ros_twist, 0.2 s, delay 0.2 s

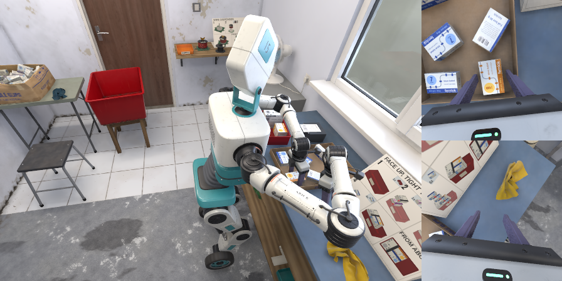R 404 -305 136, 14 -27 -95, -88 -48 0, 68. L 385 -75 31, 18 1 -98, 4 -100 -1, 82. Base. Camera -185 -707 955, 12 72 -68, 99 -15 1

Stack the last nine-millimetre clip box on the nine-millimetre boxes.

right_twist: {linear: {x: 0.000, y: 0.000, z: 0.000}, angular: {x: 0.00, y: 0.00, z: 0.00}}
right_gripper: {position: 0.068}
left_twist: {linear: {x: 0.000, y: 0.000, z: 0.000}, angular: {x: 0.00, y: 0.00, z: 0.00}}
left_gripper: {position: 0.049}
cmd_vel: {linear: {x: 0.000, y: 0.000}, angular: {z: 0.00}}
